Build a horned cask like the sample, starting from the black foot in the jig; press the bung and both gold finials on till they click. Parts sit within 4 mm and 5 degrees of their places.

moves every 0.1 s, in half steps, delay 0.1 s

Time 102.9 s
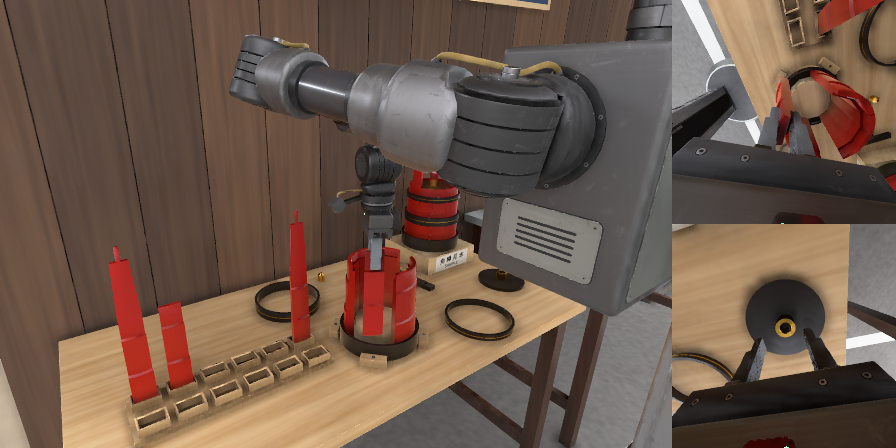C520 R632645541500600500584500555054e668533515 L523602447499600500493500600016e475506419

L527520531
L515504522
hold
hold
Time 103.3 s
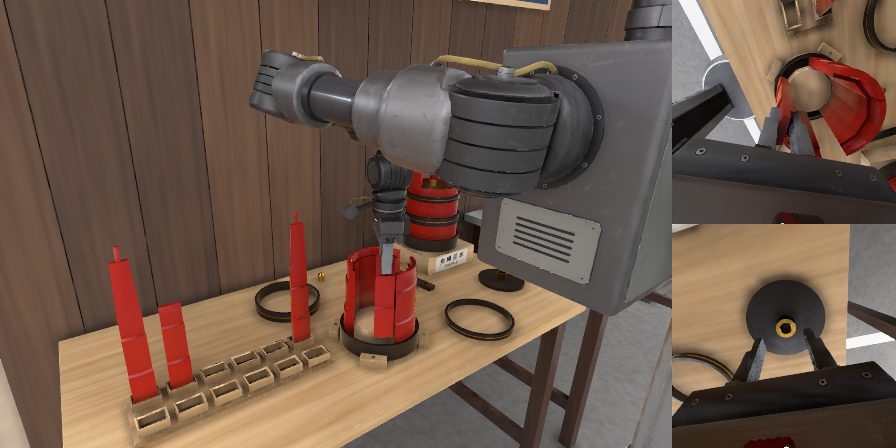C520 R632645541500600500584500555054e668533515 L529606452500600499494501600016e481511425

hold
hold
hold
hold
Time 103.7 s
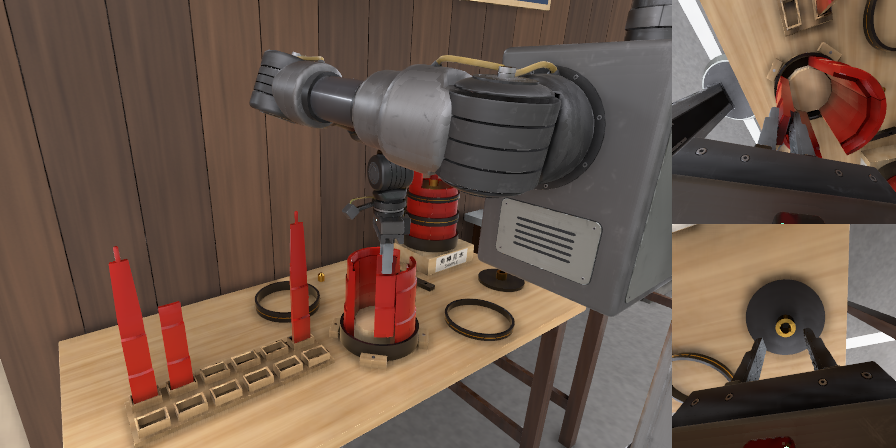C520 R632645541500600500584500555054e668533515 L529606452500600500494500600016e481511425

L502516499
L504530501
L504544501
L502548499
L500544500502500499500
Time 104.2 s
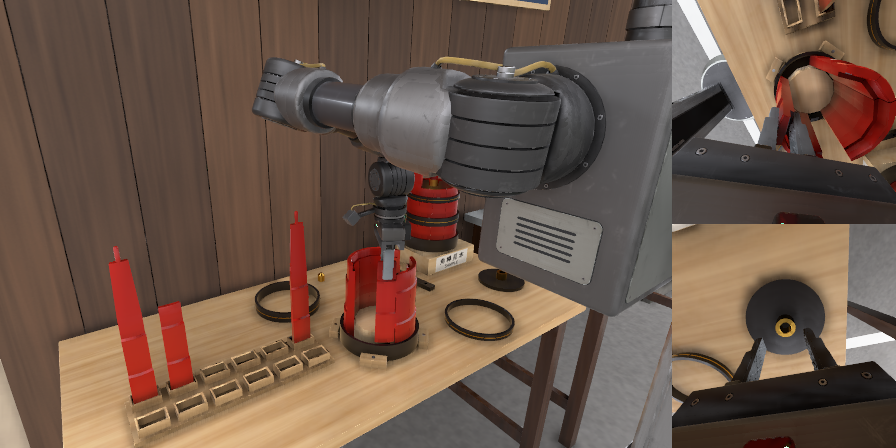C520 R632645541500600500584500555054e668533515 L529611452500600499494501600016e482515426

L500534500
L500520500
hold
hold
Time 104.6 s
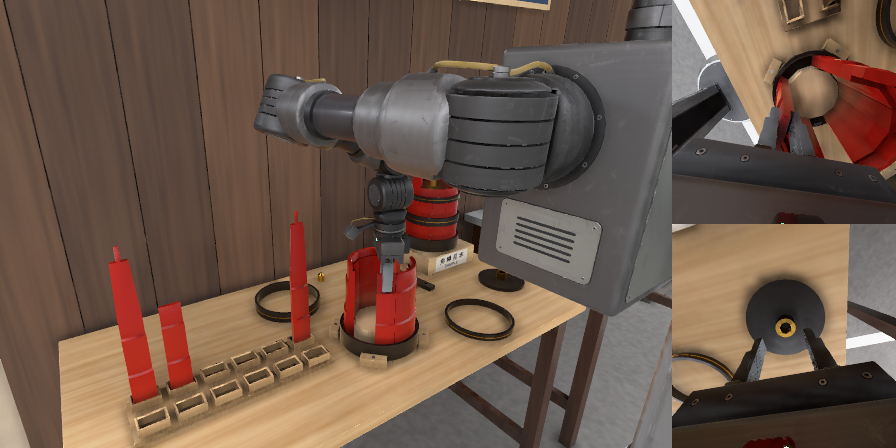C520 R632645541500600500584500555054e668533515 L529617452500600500494500600016e482520426

L500502500
hold
L500502500500500500519
hold
hold
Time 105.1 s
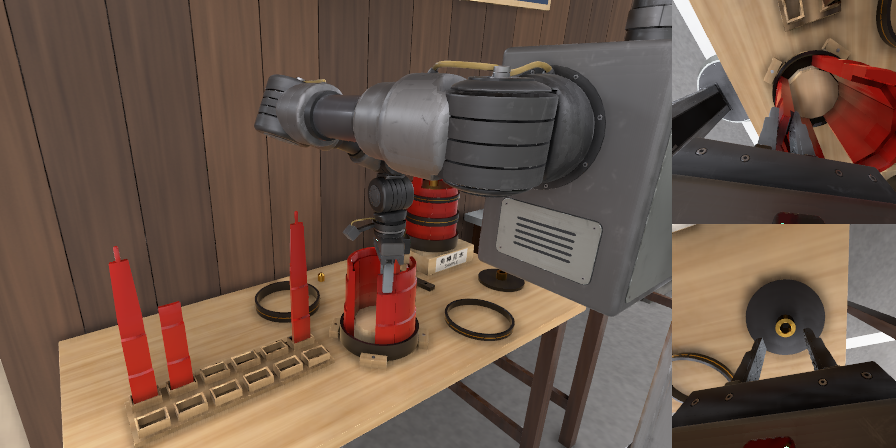C520 R632645541500600500584500555054e668533515 L529618452500600500494500600019e482520427

hold
L499490498
L499466498e495466497
L493438498500504500500e489444491
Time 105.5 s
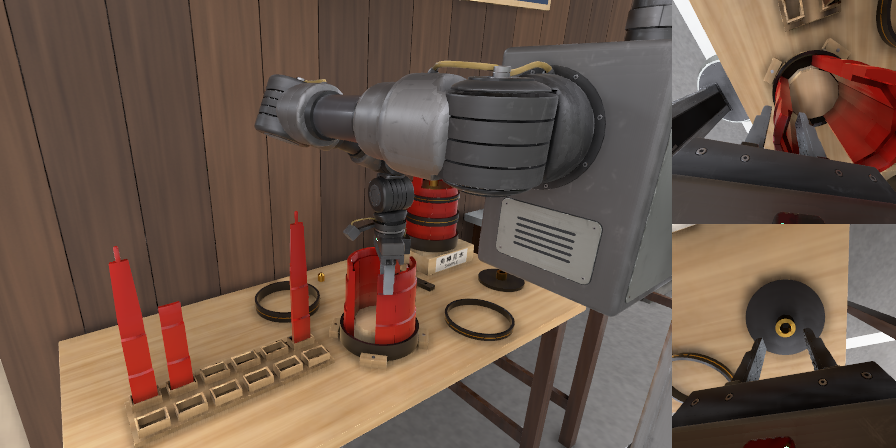C520 R632645541500600500584500555054e668533515 L529617452500600500494500600035e482520427

L486416496500510500500e486426483
L463418489500528500500
L429436481500550500500
L397462472498570501500
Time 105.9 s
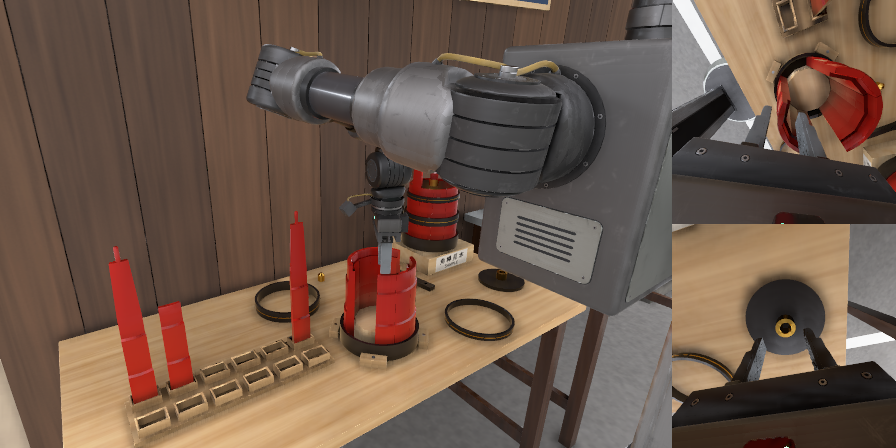C520 R632645541500600500584500555054e668533515 L526603451500600501502499600035e479507423

L381486469500580500500
L378498465499584498500
L376502466500586500500e436486411
L378502467500586500500e449486418
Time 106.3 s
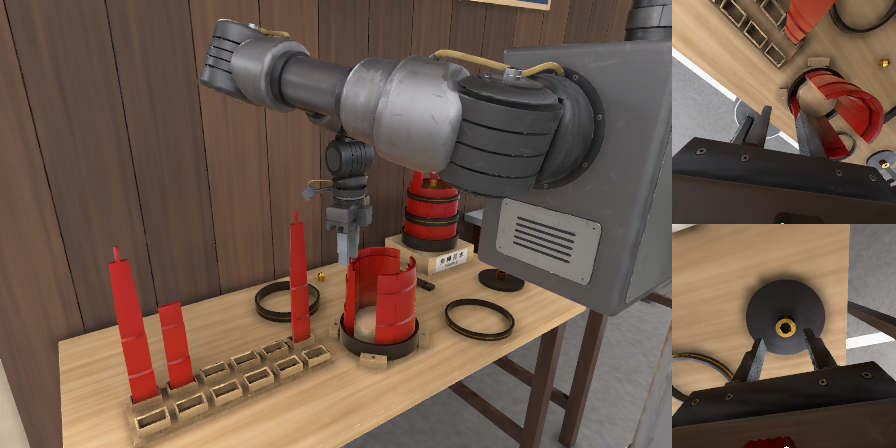C520 R632645541500600500584500555054e668533515 L505598445501600500550499586035e465502407

L380502467501584502500e456486420
L378502465501586502500
L378502467501586502500
L376502468500586500500
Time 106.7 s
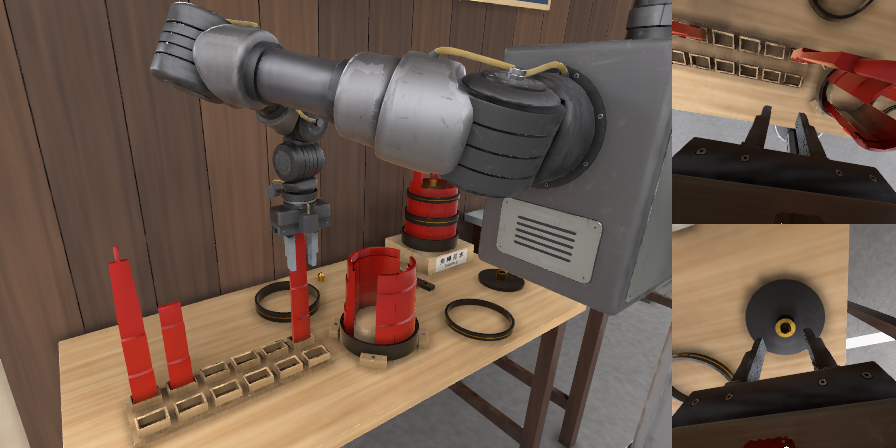C520 R632645541500600500584500555054e668533515 L481598439500600500589500545035e456499391

L378502467500586500500e473512435
L378502467501586502500e477514442
L380502467501586502500e482518449
L378500467501586502500e486518462
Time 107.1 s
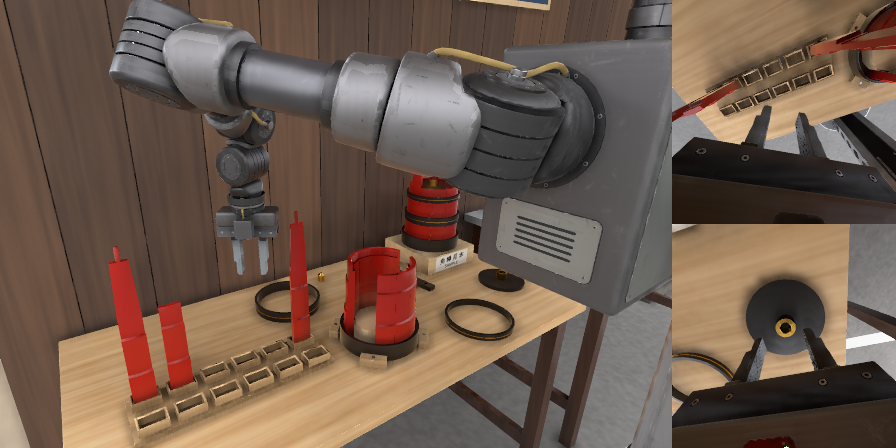C520 R632645541500600500584500555054e668533515 L457598432501600500599499489035e451501378

L378502467500586500500e488518470
L380506467500584500500e493516485
L385514469501580502500e496520493
L411524476501564502500e497526505
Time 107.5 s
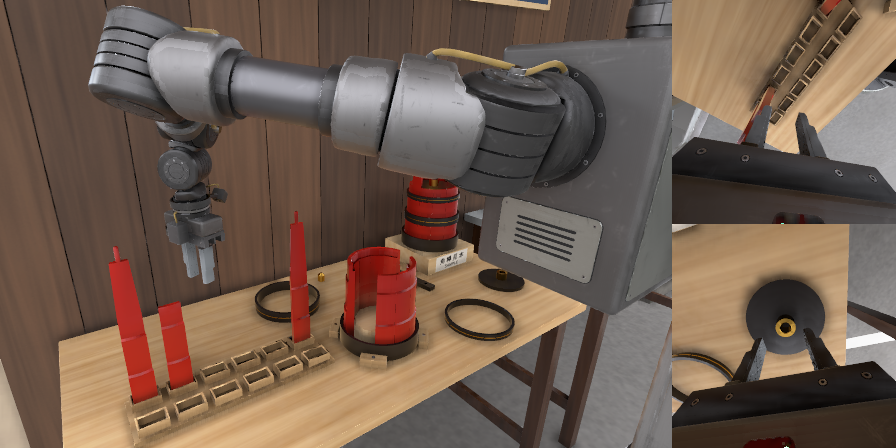C520 R632645541500600500584500555054e668533515 L434598425501600500578499437035e449504371

L448536487501540502500
L479538494499518503500
hold
L498508501501502502500
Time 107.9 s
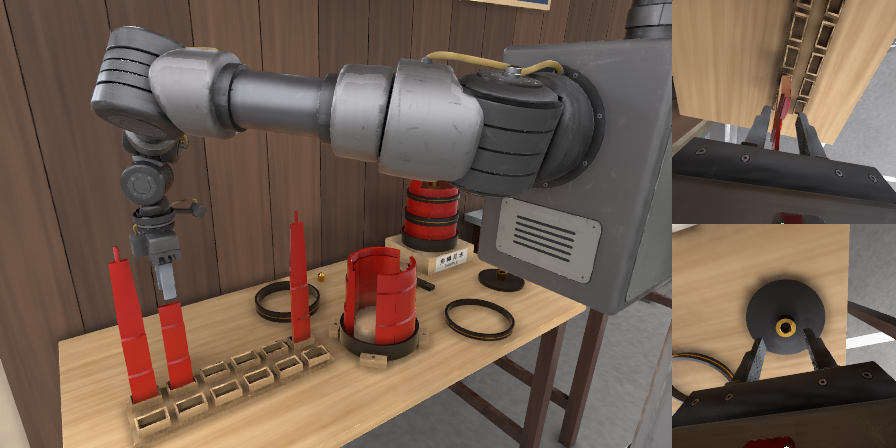C520 R632645541500600500584500555054e668533515 L421604422501600500555500417035e448509373

hold
hold
L500518500
L500536500
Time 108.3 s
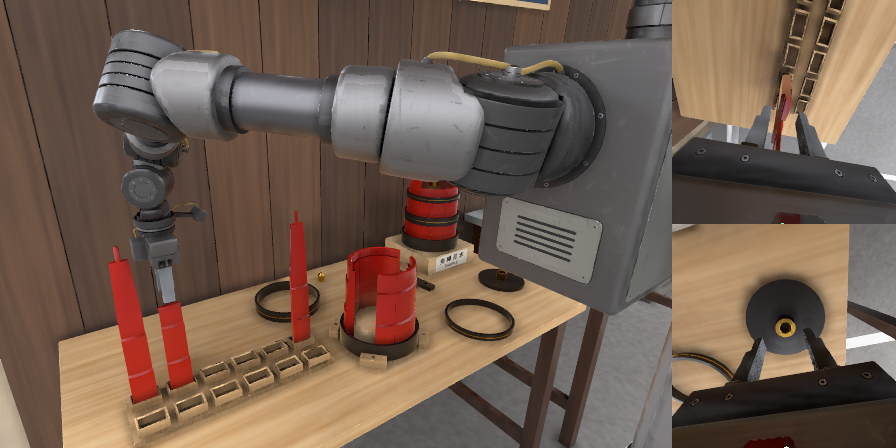C520 R632645541500600500584500555054e668533515 L421604422500600500554500416035e448509373

L502552499
L502556499
L502552499
L500542500
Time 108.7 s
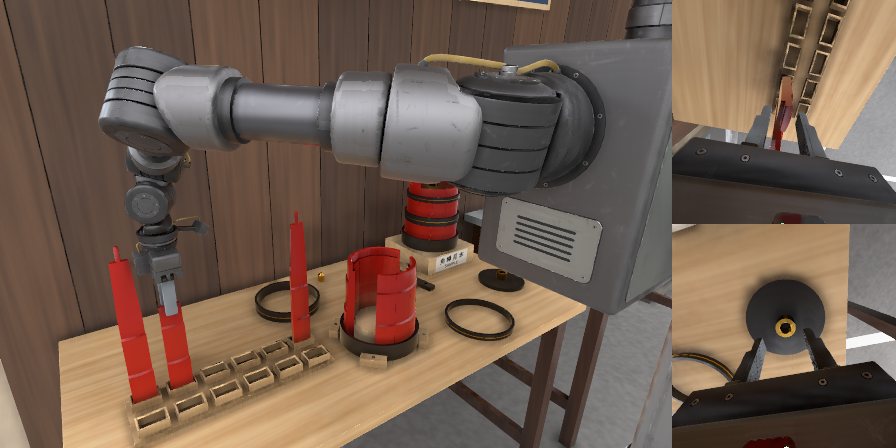C520 R632645541500600500584500555054e668533515 L421613422500600500554500416035e448514374

L500524500500500500500
hold
hold
L500502500500500500493
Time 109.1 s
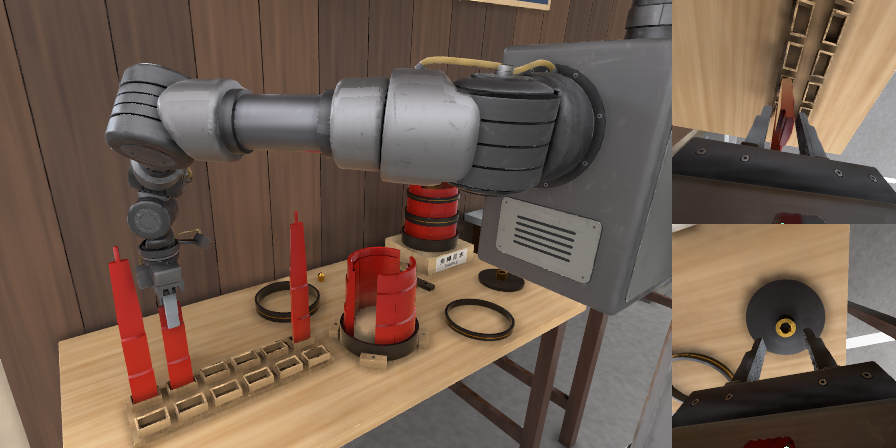C520 R632645541500600500584500555054e668533515 L421618422500600500555500416035e448518376

hold
L500502500500500500493
L500500500500500500493
L500500500500500500493
L500502500500500500493
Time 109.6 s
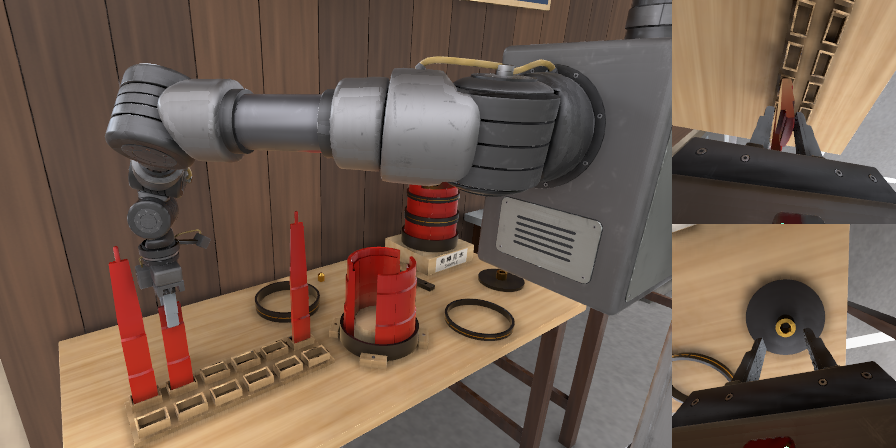C520 R632645541500600500584500555054e668533515 L421618422500600500555500416025e448518376

L502502499500500500493
L502502499500500500493
hold
hold
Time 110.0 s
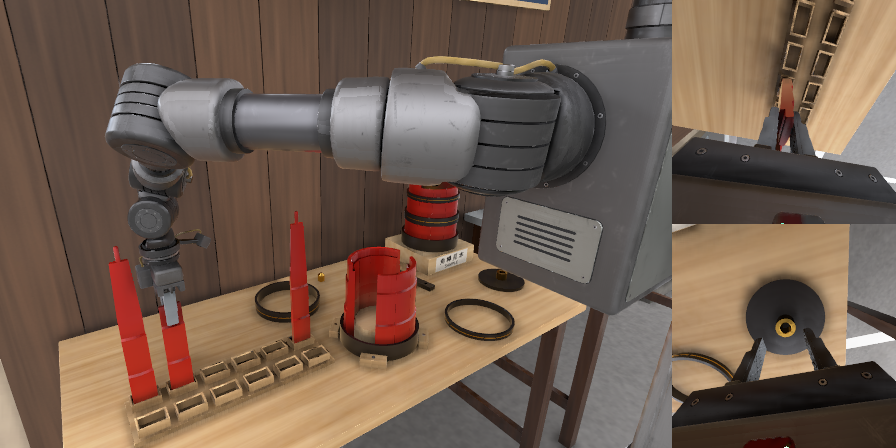C520 R632645541500600500584500555054e668533515 L421618422500600500555500416016e448518376

L499502498500500500493
hold
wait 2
L500486500
L500470500
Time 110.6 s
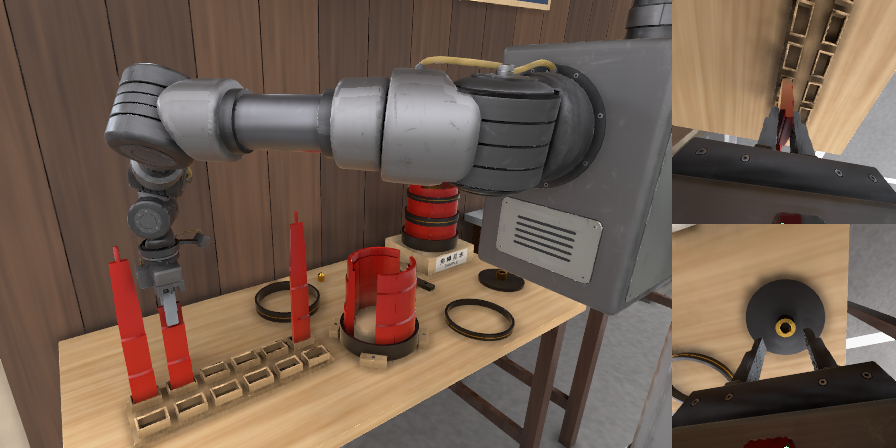C520 R632645541500600500584500555054e668533515 L421618422500600500555500416016e448518375

L500454500
L504450499
L518448503500506500500
L539456504500512500500
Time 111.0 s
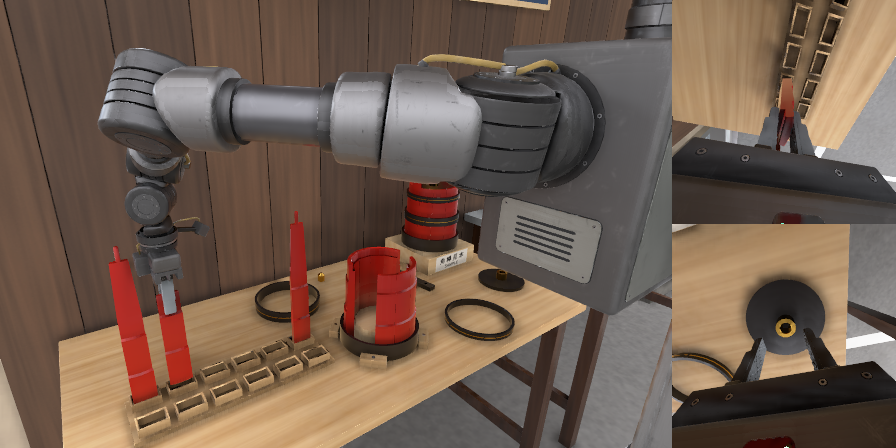C520 R632645541500600500584500555054e668533515 L421610422500600500555500416016e448513373

L576474507500522500500
L606492510499532498500
L622502514499538498500
L625504517499538498500
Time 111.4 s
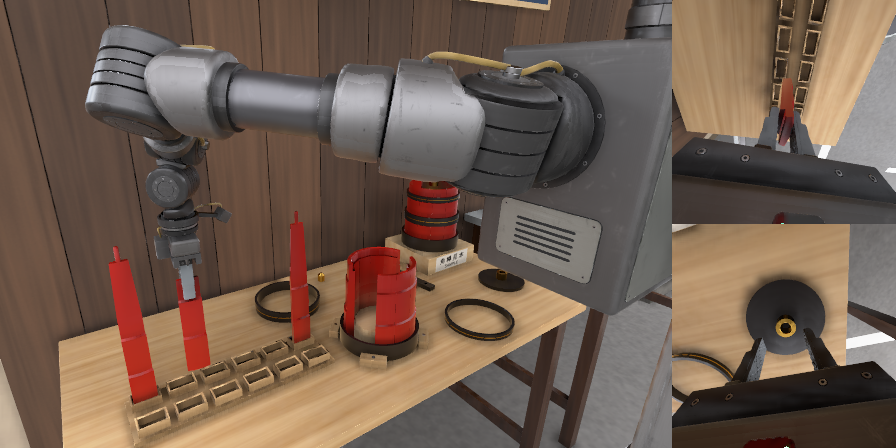C520 R632645541500600500584500555054e668533515 L434604423499600500543500410016e448508370

L627504523499538498500e510486532
L626504525499538498500e512490544
L623504530500540500500e519490559
L622504535500540500500
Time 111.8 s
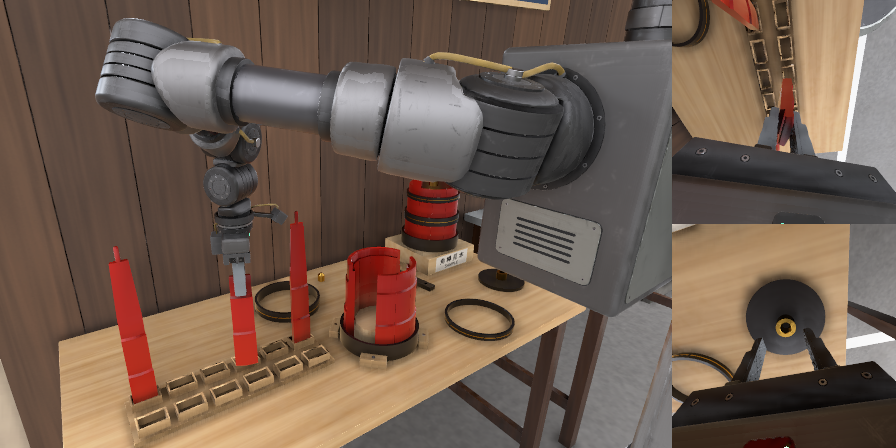C520 R632645541500600500584500555054e668533515 L458605427500600500518500402016e449506375

L619504538499538498500
L619502544499538498500
L618504547499538498500
L614506550500538500500
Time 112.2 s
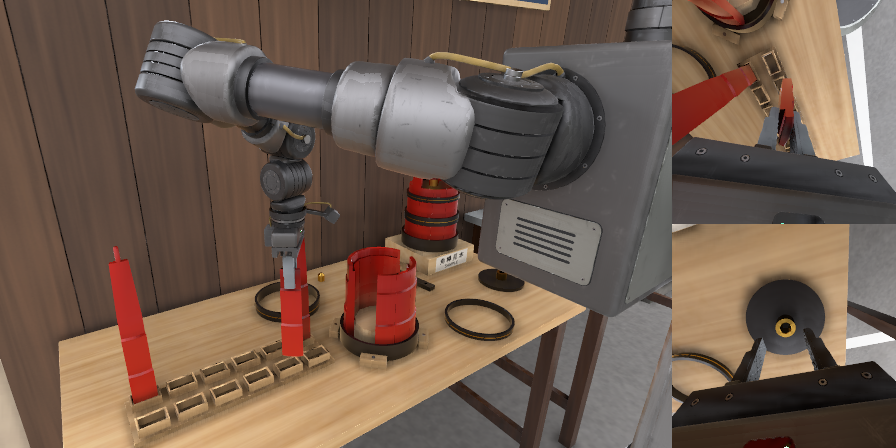C520 R632645541500600500584500555054e669533515 L482605435500600500491500400016e455505390

L612504555502538499500
L611504557500538500500
L601502554500532500500e572498588
L588502546500526500500e565496572
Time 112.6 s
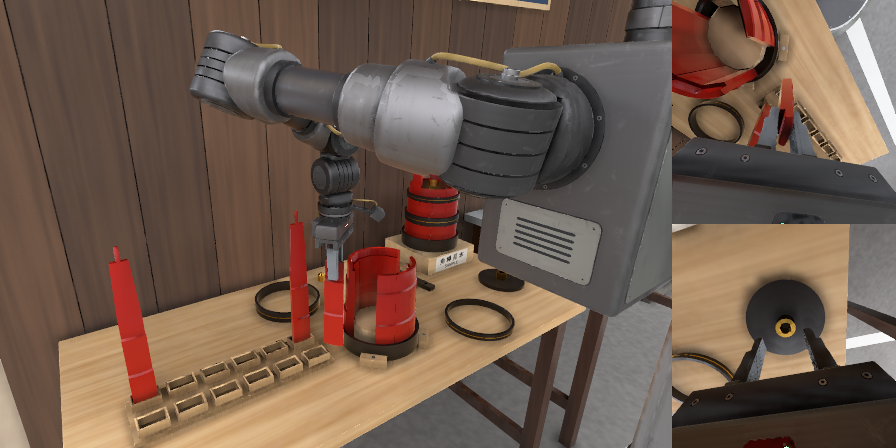C520 R632645541500600500584500555054e669533515 L504606446500600500466500406016e466506409

L568502535e550498551
L550502524501506497500
L527500512
L509502503
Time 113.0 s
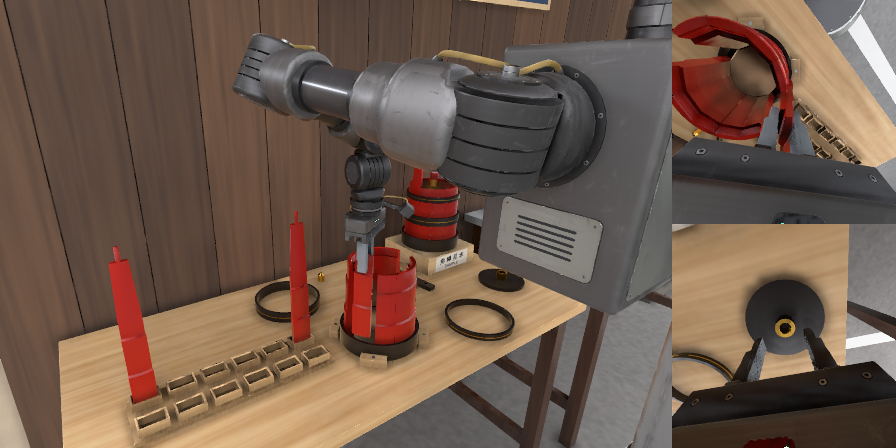C520 R632645541500600500584500555054e668533515 L518606453500600500455500411016e477506421

L500502500500500500500
hold
hold
hold
hold
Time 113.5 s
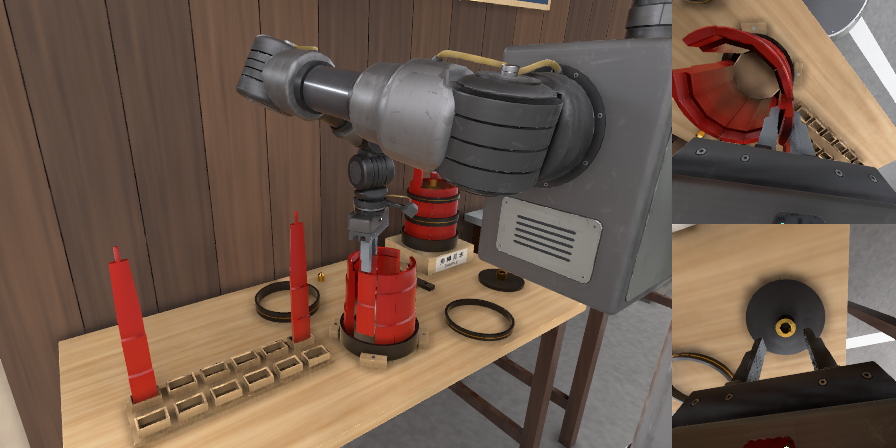C520 R632645541500600500584500555054e668533515 L520606454500600500455500411016e478506422

L502516499
L504530499
L504544499
L502548499
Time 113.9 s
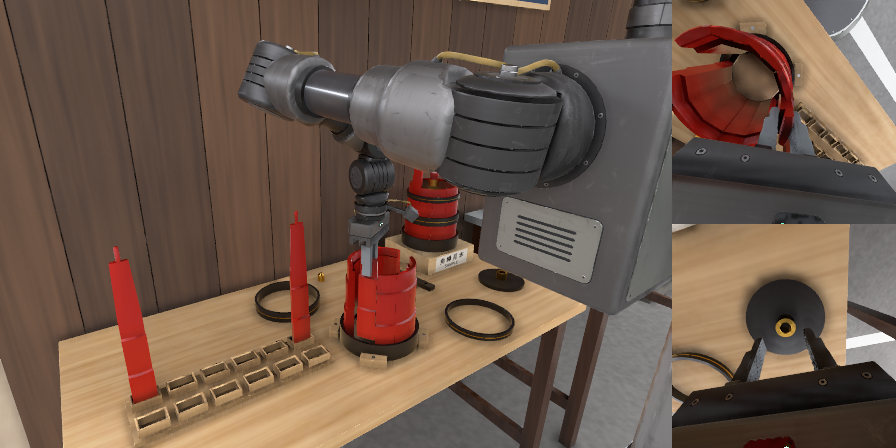C520 R632645541500600500584500555054e668533515 L520609454500600500455500411016e478508422

L502546499
L502536499
L502520499
L500508500
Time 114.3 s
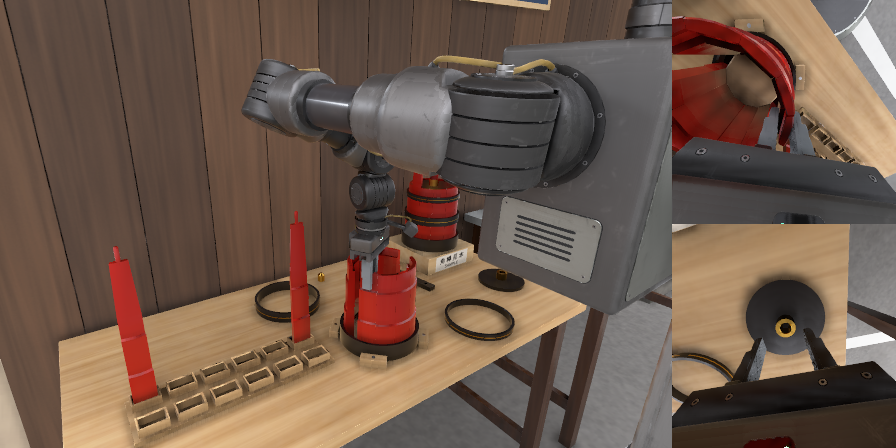C520 R632645541500600500584500555054e668533515 L520617454500600500455500411016e479515423

hold
hold
L500504500500500500519
hold
hold
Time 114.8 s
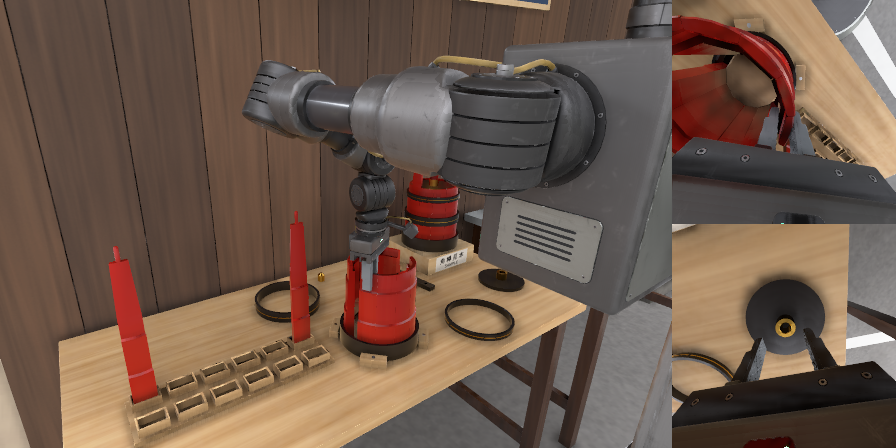C520 R632645541500600500584500555054e668533515 L520618454500600500455500411017e479515424

hold
hold
hold
L499490498
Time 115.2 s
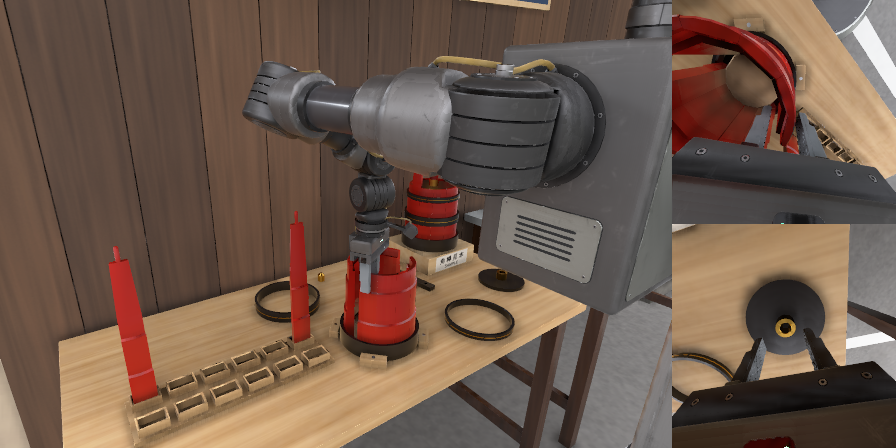C520 R632645541500600500584500555054e668533515 L520618454500600500455500411035e479516424

L499468498
L498440501500498500500
L494414502500496500500
L486396502500488500500
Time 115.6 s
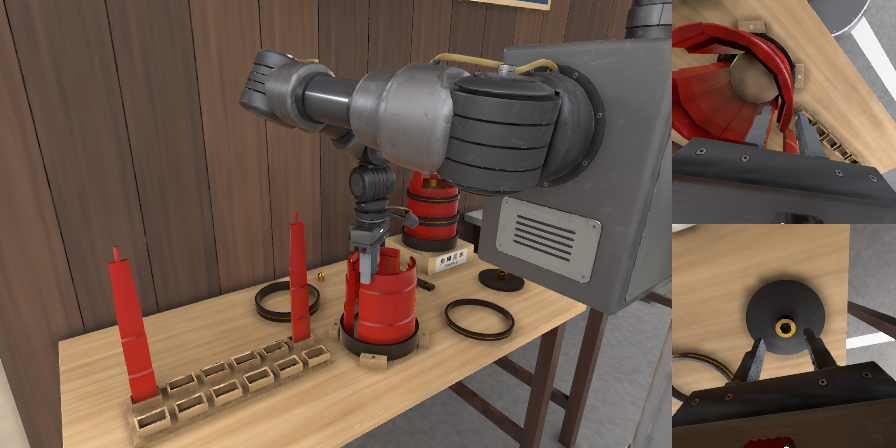C520 R632645541500600500584500555054e668533515 L520610454500600500455500411035e478511423

L469390501500478500500
L449392506500462500500
L430402510498448501500e473430448
L416416512498436501500e475444449
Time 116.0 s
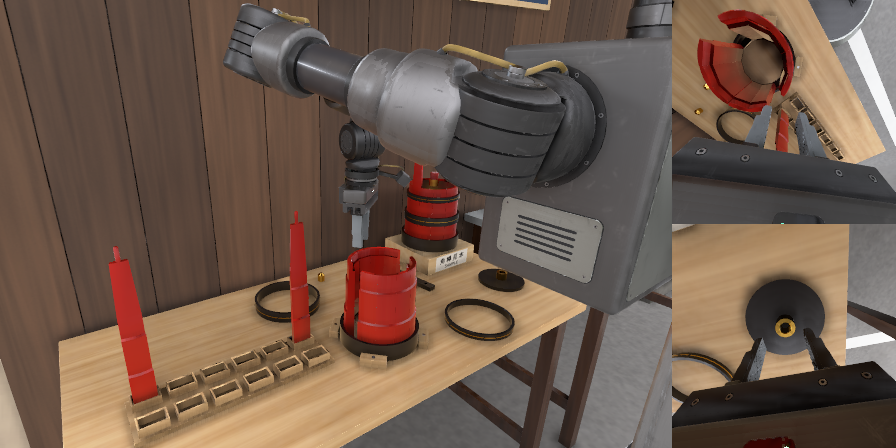C520 R632645541500600500584500555054e668533515 L513588455500600501473501404035e474496416

L404430514500430500500e477448448
L397438514500424500500e483452453
L397444514500424500500e485462459
L405462511500428500500e486482471
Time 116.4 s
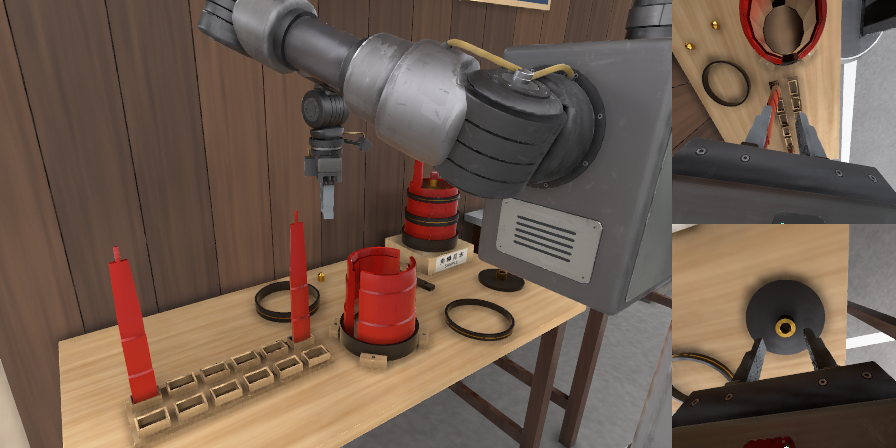C520 R632645541500600500584500555054e668533515 L494574457500600500521500402035e470486406

L420490511500440500500e486504483
L446520507499460503500e489520497
L472538505499480503500
L492536502
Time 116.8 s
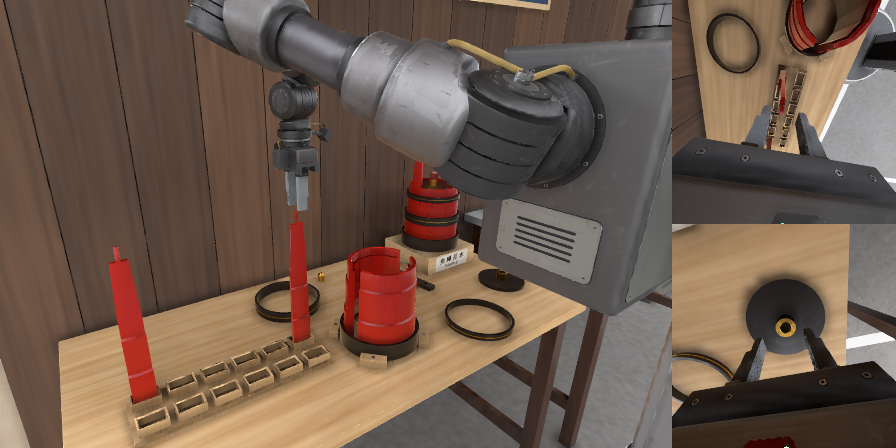C520 R632645541500600500584500555054e668533515 L480573459500600500554500416035e467485402

L500522500
hold
hold
hold
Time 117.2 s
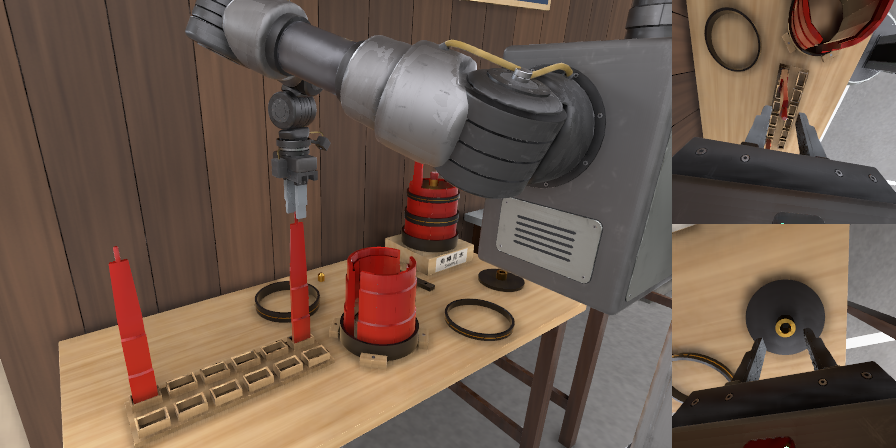C520 R632645541500600500584500555054e668533515 L480576459500600500555500416035e467488403

L500520500
L500538500
L500554500
L500556500
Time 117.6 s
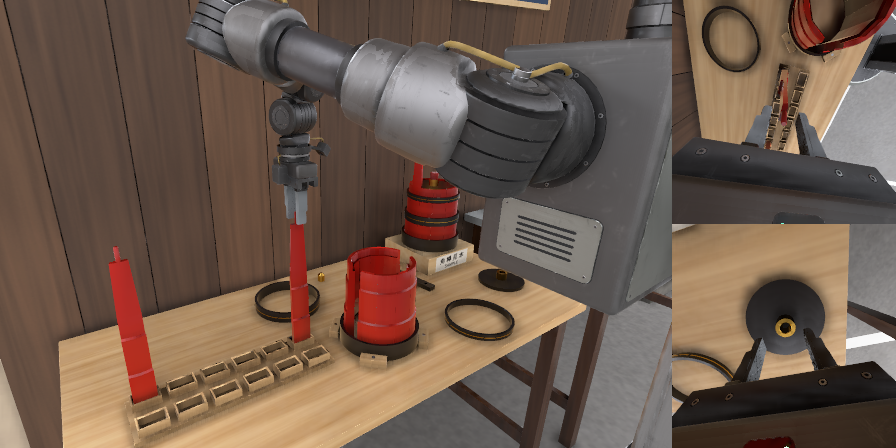C520 R632645541500600500584500555054e668533515 L480581459500600499555500416035e466490403

L500552500502500499500
L500542500
L500526500
hold
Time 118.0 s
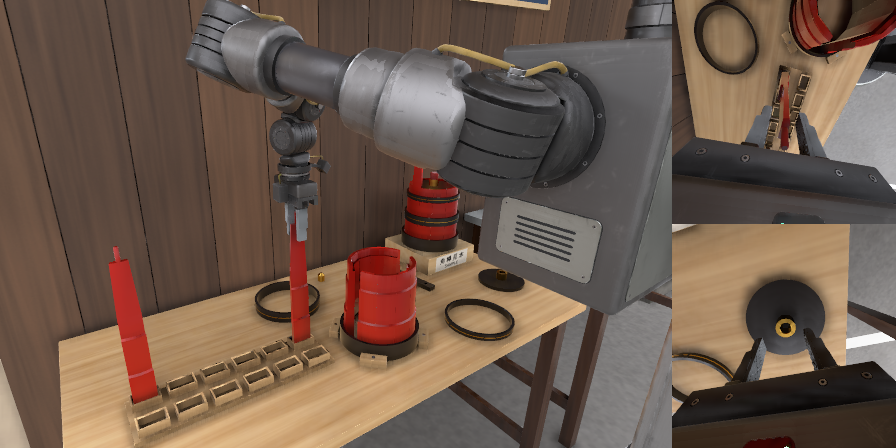C520 R632645541500600500584500555054e668533515 L480590459500600500555500416035e465496405

hold
L499500498500500500493
hold
L499502498500500500493
L500502500500500500493
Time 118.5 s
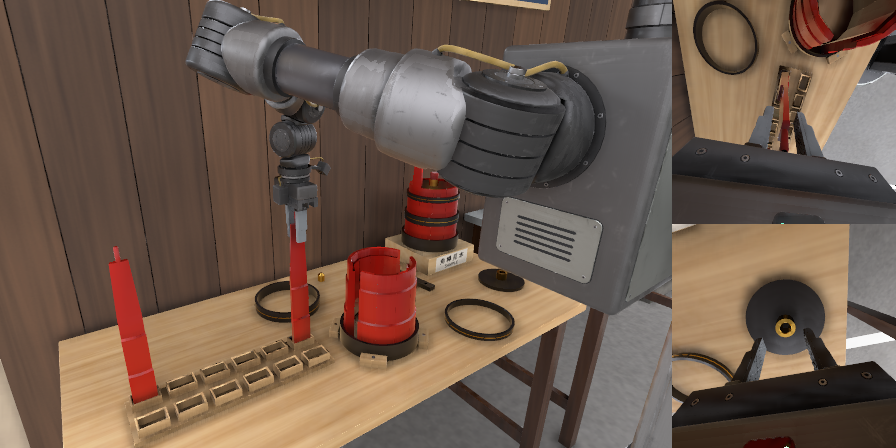C520 R632645541500600500584500555054e668533515 L480590459500600500555500416028e465497405

hold
L500502500500500500493
hold
L500502500500500500494
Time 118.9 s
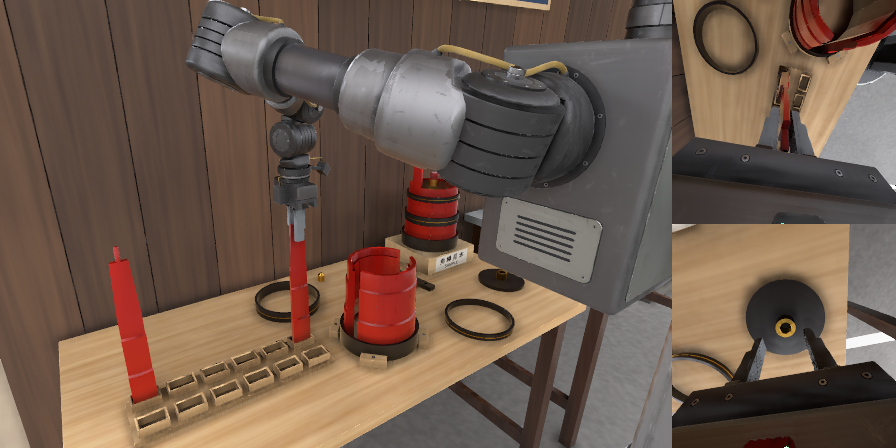C520 R632645541500600500584500555054e668533515 L480590459500600500555500416014e465497405

hold
L500502500500500500497
hold
L501502497500500500497
hold
